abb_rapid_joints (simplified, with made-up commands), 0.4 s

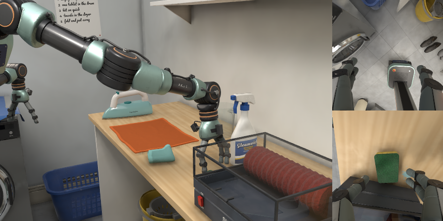R joints -5 64 57 62 -72 -2, 310 -737 877, -8 -13 -99, 89 -45 -1, 82, tips 0 -50 146, 12 49 147, -12 49 147. L joints 24 0 79 0 -103 90, 544 237 889, 0 0 -100, 0 -100 0, 126, tips 0 75 145, 12 -74 147, -12 -74 147. Torso joints 810. Camera -739 -962 1352, 91 33 -26, 34 -94 -3
T_ROB_R: MoveAbsJ [-5.4,64.4,57.0,61.6,-71.6,-1.6], v10, fine, tool0;
T_ROB_R: g_MoveTo 81.8;
T_ROB_R: Set_thumb [0.0,-50.0,145.7];
T_ROB_R: Set_index [11.5,48.8,146.8];
T_ROB_R: Set_middle [-11.5,49.0,146.9];
T_ROB_L: MoveAbsJ [24.2,0.1,79.3,0.0,-103.5,90.0], v10, fine, tool0;
T_ROB_L: g_MoveTo 126.1;
T_ROB_L: Set_thumb [0.0,75.2,145.4];
T_ROB_L: Set_index [11.5,-74.1,146.5];
T_ROB_L: Set_middle [-11.5,-74.1,146.5];
Set_torso [809.9];

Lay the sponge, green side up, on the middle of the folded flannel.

T_ROB_R: MoveAbsJ [2.0,57.1,47.3,53.9,-68.9,-7.5], v150, fine, tool0;
T_ROB_R: g_MoveTo 82.3;
T_ROB_R: Set_thumb [0.0,-50.2,145.6];
T_ROB_R: Set_index [11.5,49.2,146.8];
T_ROB_R: Set_middle [-11.5,49.4,146.9];
